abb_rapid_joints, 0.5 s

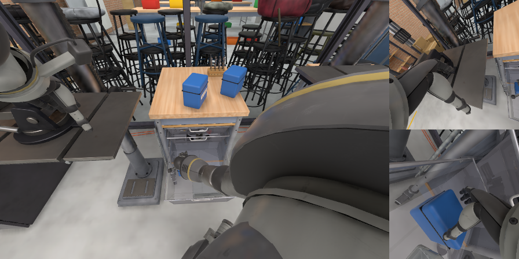R joints 40 11 -14 44 -27 -42 59, 586 -327 458, -17 -16 -97, 84 -54 -6, 81, tips 5 -3 104, 18 110 89, 2 102 99, -13 99 97, -26 106 69. L joints 127 22 -83 118 66 -93 94, 573 -50 1074, 4 -9 -100, -100 6 -4, 81, tips 13 10 103, 18 -89 104, 3 -90 105, -11 -90 102, -24 -88 86. Torso joints 165. Head -48 47. Camera 248 -59 1258, 46 -50 -73, -74 -67 0
T_ROB_R: MoveAbsJ [39.6,11.3,-13.7,43.7,-26.7,-42.2,58.5], vmax, fine, tool0;
T_ROB_R: g_MoveTo 80.6;
T_ROB_R: Set_thumb [4.7,-2.6,103.8];
T_ROB_R: Set_index [17.6,110.0,89.5];
T_ROB_R: Set_middle [2.0,102.3,99.3];
T_ROB_R: Set_ring [-13.4,98.9,96.7];
T_ROB_R: Set_little [-26.1,105.9,68.9];
T_ROB_L: MoveAbsJ [127.3,21.6,-82.9,118.5,66.3,-92.8,93.9], vmax, fine, tool0;
T_ROB_L: g_MoveTo 80.6;
T_ROB_L: Set_thumb [12.6,10.3,103.3];
T_ROB_L: Set_index [17.7,-89.0,104.3];
T_ROB_L: Set_middle [3.4,-89.5,105.2];
T_ROB_L: Set_ring [-10.5,-90.1,102.1];
T_ROB_L: Set_little [-23.6,-87.9,85.7];
Set_torso [165.4];
Set_head [-47.7,47.2];

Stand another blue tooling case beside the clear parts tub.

T_ROB_R: MoveAbsJ [28.4,22.0,-15.6,82.8,-5.9,-63.4,33.8], vmax, fine, tool0;
T_ROB_R: Set_thumb [11.9,-29.2,90.1];
T_ROB_R: Set_index [17.5,110.8,89.5];
T_ROB_R: Set_middle [3.0,112.1,90.6];
T_ROB_R: Set_ring [-11.0,110.9,87.5];
T_ROB_R: Set_little [-25.8,105.8,69.9];
T_ROB_L: MoveAbsJ [127.2,21.6,-82.9,118.4,66.2,-92.8,93.8], vmax, fine, tool0;
Set_head [-47.6,47.4];
